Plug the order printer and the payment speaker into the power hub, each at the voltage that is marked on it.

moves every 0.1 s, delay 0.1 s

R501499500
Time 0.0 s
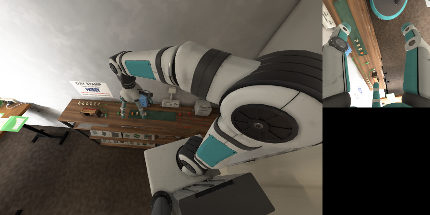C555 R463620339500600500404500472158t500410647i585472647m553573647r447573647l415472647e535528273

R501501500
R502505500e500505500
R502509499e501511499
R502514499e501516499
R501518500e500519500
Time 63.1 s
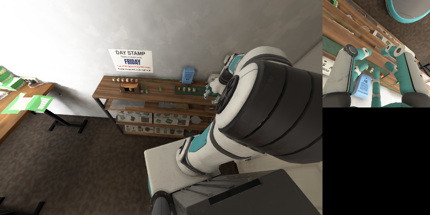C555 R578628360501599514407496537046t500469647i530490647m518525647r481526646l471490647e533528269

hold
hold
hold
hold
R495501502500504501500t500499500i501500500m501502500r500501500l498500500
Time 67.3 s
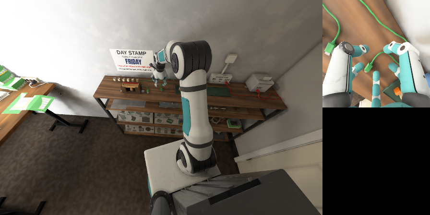C555 R495656426497598522599506486064t500461647i538488647m524532647r477532646l462488647e521546325

hold
R501498499
hold
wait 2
R504503497t500504500i496501500m498497500r502498500l503501500
R507508495500501500500t500506500i495502500m497496500r503496500l505502500
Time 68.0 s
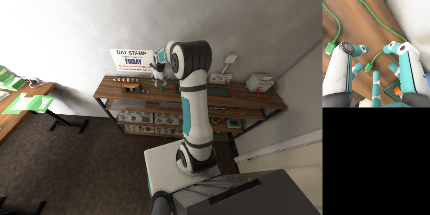C555 R495657425497598522599506487062t500461647i537488647m523532647r477532646l462488647e521546325

R507512495t500506500m497496500
R506516495501501501500t500505500i495502500m497496500r503496500l505502500
R504515496i496501500m497496500r503496500l505501500
R502512496t500502499i498500499m498498499r501499499l502501499
R501508497t500506498i493502498m496494498r504495498l507502498
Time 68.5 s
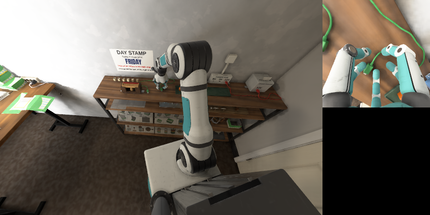C555 R498664423496597523599507485048t500469647i530490647m519526647r481526646l469490646e521547326

R501504499t500502500i498500500m499499500r501499500l502501500
R501501499t500502501i497501501m498497501r501498501l503501501
Rm499499501r501498501
Rt500501500i498501500m499499500r500499500l501500500
Rt500506498i493502497m496494497r504495498l507502498
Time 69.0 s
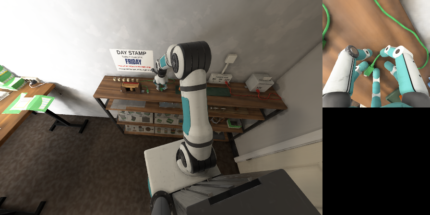C555 R498665423496597523599507485041t500472647i526491647m517523647r483523646l473491646e521547327

Rt500501500i499500500m500499500r501499500l501500500
Rt500501500i500500501m500500501r500500501
R501499499i502500501m501501501r499501501l499500501
Rr500499500
Rm499500500r500499501
Rt500501500i499500500m499499500l501501500
R501500498r500499500
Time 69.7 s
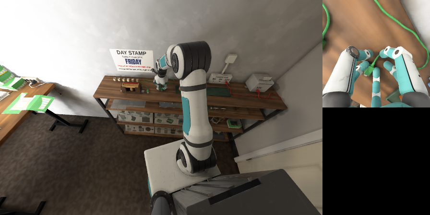C555 R498666423496597523599507485036t500474646i525492646m516521646r485522646l475492646e521547327

R501500498t500504499i494502498m497495498r503496498l505502498
Rt500506497i490503496m494492496r505492496l510504496
Rt500504498i493502497m496494497r503494497l507503497
R501499499t500504498i494502497m496495497r503493496l507504496
R501499498i496501498m497497498r502493497l506504497
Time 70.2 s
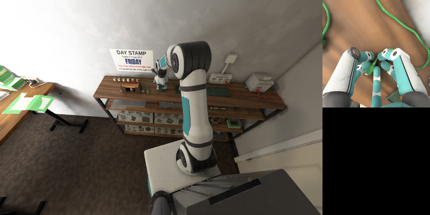C555 R498666422496597523599507485024t500480644i517495643m511514643r489519644l481491645e521547326

hold
Rl504505497
Rt500503499i498501499m499498499r501493497l505506497
Ri498501499
hold
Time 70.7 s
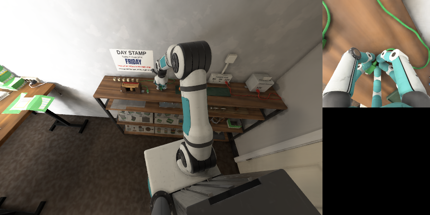C555 R498666422496597523599507485017t500484643i513496642m508511642r492518643l485491643e521547326

Rt500493504i509497505m506508505r495501504l493501504
Rr494502504l491501504
Rr493501504l491502504
Rr495499502l494503502
hold
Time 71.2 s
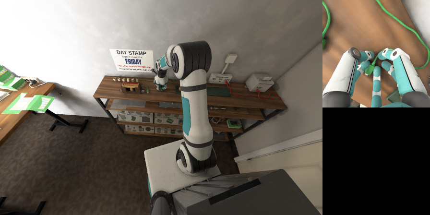C555 R498666422496597523599507485030t500478646i521493646m513518646r487520647l477491647e521547326

Rl497503501
Rt500501500r498498500l499502500
R501498498i499500500m499499500r501496499l503502499
R502494498t500505498i494502497m497495497r505492496l508503496
R504487499502499500500t500499500i499500500m500499500r501498499l503501499
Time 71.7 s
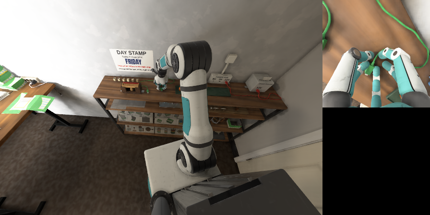C555 R498664422496597523599507485027t500479646i520493646m513517646r488519647l478491647e521546326

R506483500503496500500t500499501m500500501l502502500
R509481501503489498500l501503500
R512482501502480495500r499498500l500503500
R515484501502473492500t500502499i500501500m499499499r500497499l502503499
R517488501502470491500t500505498i495502498m496495498r503492497l507504497
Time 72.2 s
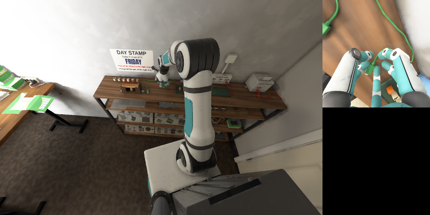C555 R503656423496596526599501513028t500478647i520493646m513517647r488519647l479492647e524543321

R519490500501469491500t500508496i491503495m494492495r506489494l511505494
R520491499500469491500t500508496i489503494m494491494r507488493l512506493
R521493498500469491500t500497502i503499503m502503502r497498501l499503501
R521495498500469491500i508498504r494500502l494503502
R523495498500469491500t500495503i507498504r495499501l496504502
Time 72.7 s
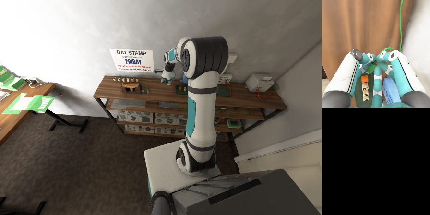C555 R513652423497597525574485566021t500482646i516495645m510514645r491518647l482491646e528541319

R524496497499469491500t500502499i498501499m499499499r501494497l504505498
R525496496499470491500t500506497i491503496m495493496r505489495l510506495
R524497496499470491500t500508496i489503494m494491494r506487493l512506493
R524498496498470492500t500505497
R525498496498470492500t500503498m497496498r503489495l508508495
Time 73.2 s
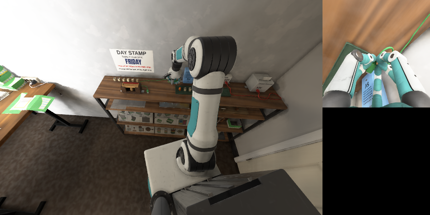C555 R526650421499598522523479595011t500487643i510496642m506509642r494516645l486490644e532540318

R526499496498470493500t500502499i497501499l507508496
R526499496498470493500
R526500496498470493500
R527500495498470493500t500494504i508498505m505507505r495501502l496503503
R527501495497470494500r494501503
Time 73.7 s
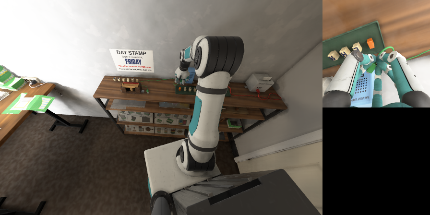C555 R540651419501598518465483592013t500486644i511496643m507509643r495516645l485490645e536540318

R527501496497470494500i508498504r494500502l496504502
R527503496497469494500i503499501m502502501r495497500l497505500
R526504495497469495500r496495499l498506500
R524506496497471496500l500506500
R523507497497473496500r498494499l501506499
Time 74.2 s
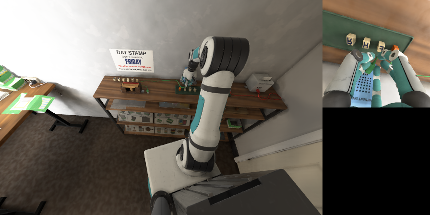C555 R554653417501599513420493559024t500481647i518494647m511515647r487519648l479492649e541542320

R518509497497481497500r499493498l503507498
R512511498498491499500l504507497
R506510499499497500500r500491497l504507497
R503508499499500500500r500491496l505507497
R502503499r501490496l505508497
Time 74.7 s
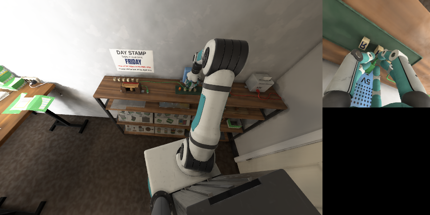C555 R560658416501600509410497544024t500481647i518494647m511515647r487519648l480492648e544545324

Rr501490496
R500499499r501489496l505509496
Rl505509496
Rr501488495l505509496
Rr501487495l505510496
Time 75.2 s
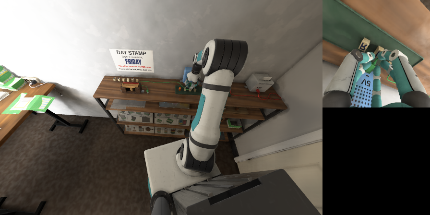C555 R560659416501600509410497544023t500481647i518494647m511515647r489518648l481492647e544545324

Rl505510496
Rr500486495
Rl505511496
Rr500486495
Rr500485495l505512496
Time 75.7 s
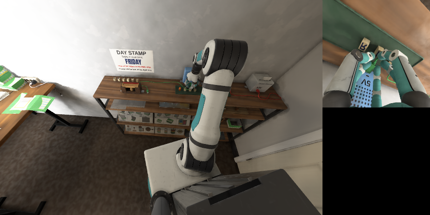C555 R560659416501600509410497544022t500481647i518494647m511515647r490518647l482492647e544545324

Rr499485494
Rl506513496
Rr499484493l506513495
Rl506514495
hold
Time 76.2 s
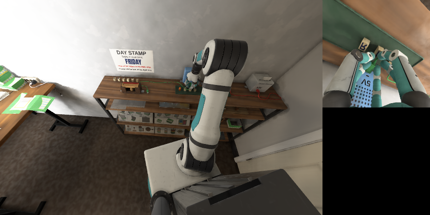C555 R560659416501600509410497544022t500481647i518494647m511515647r490517647l481492647e544545324

Rr498484494
Rr498483494l507515494
hold
Rr498483493l507516494
Rr498482493
R496500503
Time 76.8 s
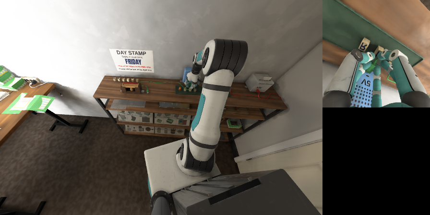C555 R560659416501600509410497544022t500481647i518494647m511515647r490517647l481492647e544545324

R491500507l508517493
R491503509500499499500i500501500r497481492
R493506509501499499500l508518493
R496508508502498500500
R500509506503498500500i499501500r497480492l508519492
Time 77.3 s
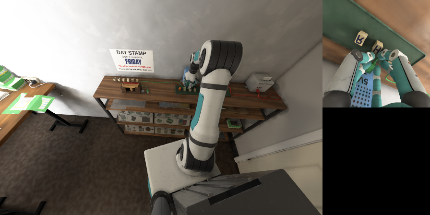C555 R556661421502600510410498543022t500481647i518494647m511515647r490517647l481492647e542547328

R501506504503498500500
R501503503502498500500l509519492
R501501502r496479491
R501500501m500501500l509520491
R501500501i500501499
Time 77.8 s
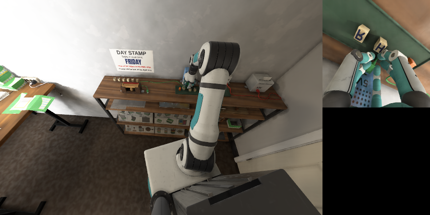C555 R557663423501599513408496540022t500481647i518494647m511514646r490517647l481492647e543548329

R500500502501499500500
R500498501503499500500r496478491l509521491
R500496500505500499500
R501495499506501499500
R500495499507500499500r496477490l510522490
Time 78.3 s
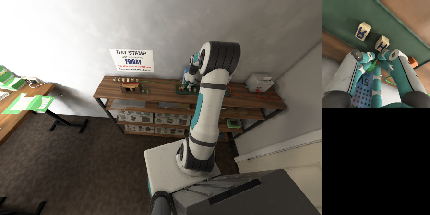C555 R557663424502598517408495539022t500481647i518494646m511515646r490517647l482492647e542547327

R500496500508500500500r495477490
R500497500508500500500i499501500
R501498500505500499500r495476490
Rl510523489
R500499500501500500500
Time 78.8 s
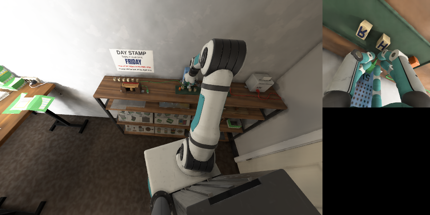C555 R557662424503596528408492539022t500481647i518494647m511515646r490517647l482492647e542544324

Rl510524489
Rr494475490
R500499499i499500500l510524489
R500500498498500500500
R500502497495500501500r494474489l510525489
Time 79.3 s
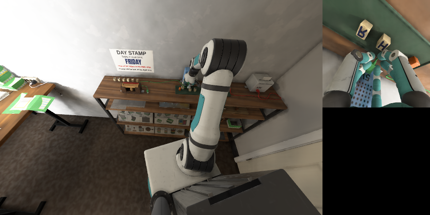C555 R557662424503596529408491539022t500481647i517494647m511515646r490517647l482493647e542544324

R500504496493500501500l511525489
R501504497493500501500
R500504498494500501500r494473488
R501503500496500500500i501500500l512526487
R500503501498500500500r495473488
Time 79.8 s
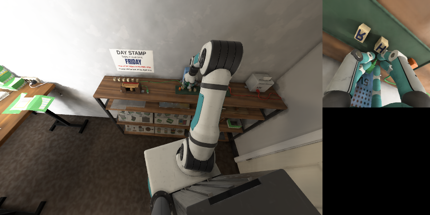C555 R557664423501598518408494539022t500481647i517494647m510515646r489517647l481493647e543547328

R500502502499500500500m502500501r495472488
R500501502r495472487l513526486
R500500503
Rr495471487
R500500502l513527486
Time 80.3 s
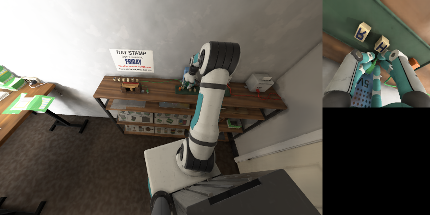C555 R557664425501599516408495540022t500481647i518494647m511515647r489517647l482493647e543548329

R500499501502500499500r494471486
R501497501505500499500
R501495500506500499500i499501500m499500500l513528486
R501494500507500500500r494471486
R500494501507500500500r494470486
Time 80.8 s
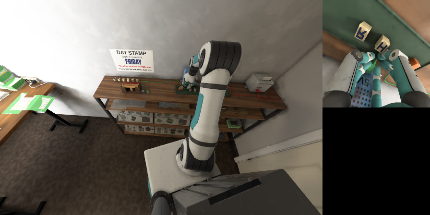C555 R557664424502598521408494539022t500481647i519494647m511515647r490517647l482492647e543546326

R500494502507500499500r493470486
Ri498501499l513529485
R501495503503500500500
Ri497501499r493469486
R501496502l512530485
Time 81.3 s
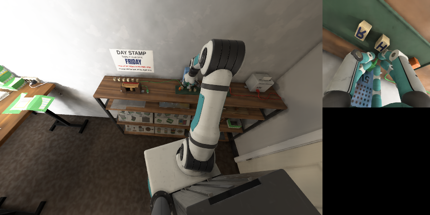C555 R557663424503596527408491539022t500481647i519494647m511515647r490516647l483492647e542545324

Rr492469486
R501496502503500499500r492469485l512531485
R501495502505501499500i496500498l512531484
R501495502506501500500
R501495502506501500500r491468485
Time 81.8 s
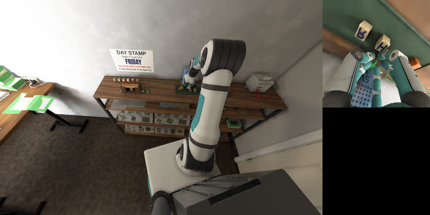C555 R557663424503595530409491539021t500481647i518494647m511515647r490516647l482492647e542544323

R502495503505500501500i496501498l512532484
R502495504504499502500r491468484
R502496505505501499500r490468484
R500497507506503495500l512533484
R499497508505502497500
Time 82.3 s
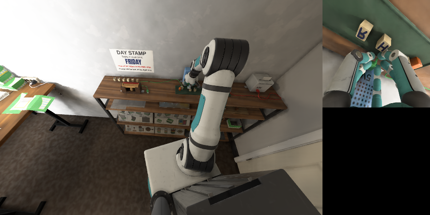C555 R557663425504593536409489540021t500481647i518494647m511515647r493516646l483493646e542543322

R500496508504499503500
R502496509503499502500i495502498r486469487l509534485
R503496510502501498500l508534486
R501496509i494502497r485470488l507533486
R499497507r484470488l506533486
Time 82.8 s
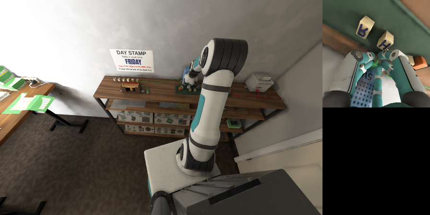C555 R558662428505592538409488540019t500481647i520494647m511515647r495515645l487491645e542544323

R500497506502499500500i493502497r484471489
Rr483472489l505533487
R501498501l504533488
R500498497i492503497r482473490
R500498495r482472490l504533488
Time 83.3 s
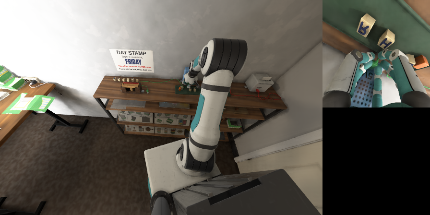C555 R557662427505592539409488540020t500481647i518494647m511515647r494516645l485492646e542543322

R500497495r483471489
R500497497
hold
Ri497501498
Rl512531485
